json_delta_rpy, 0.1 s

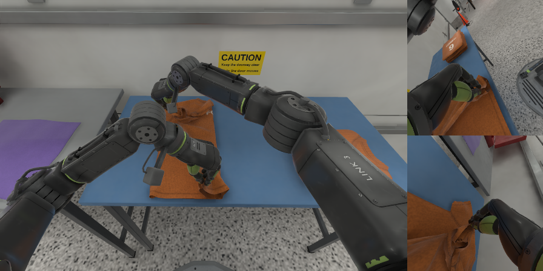R 647 132 847, 39 -10 -91, 25 97 0, 0, tips 15 48 124, 24 52 126, 4 45 123, -12 47 121, -28 49 109. L 343 -1 842, 0 -1 -100, -5 100 -1, 0, tips 16 -40 125, 22 -52 126, 2 -47 124, -13 -47 122, -27 -49 110. Base. Head 0 47. Camera 103 1 1270, 68 0 -73, 0 -100 0

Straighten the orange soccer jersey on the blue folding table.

{"right": {"position": {"x": 0.1, "y": -7.9, "z": 9.4}, "rotation": {"roll": -0.1, "pitch": 0.6, "yaw": 0.5}}, "left": {"position": {"x": 0.0, "y": -2.8, "z": 2.0}}}
